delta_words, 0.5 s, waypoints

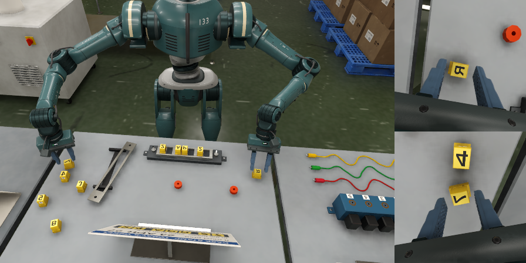R -484 771 614, 0 100 0, -93 0 -37, 42. L 244 766 579, -7 91 -42, -99 0 16, 41. Base. Camera 822, 1 71 71, 100 -2 0

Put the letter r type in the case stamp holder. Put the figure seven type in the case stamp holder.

R down 22 L down 23 tipaway 0 open 1 B500500500
